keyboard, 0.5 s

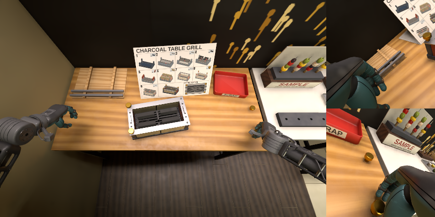R 505 800 213, 2 100 2, 64 -3 77, 38, tips 15 20 125, 24 74 125, 6 73 126, -10 40 66. L -408 632 221, 0 100 0, -17 0 -99, 24, tips 15 -27 124, 24 -67 125, 6 -66 125, -10 -40 66. Base. Head 1 66. Camera 825, 0 91 40, 100 0 0

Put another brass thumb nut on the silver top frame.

R> x12 thumb 0 6 0 index 0 -5 0 middle 0 -6 0
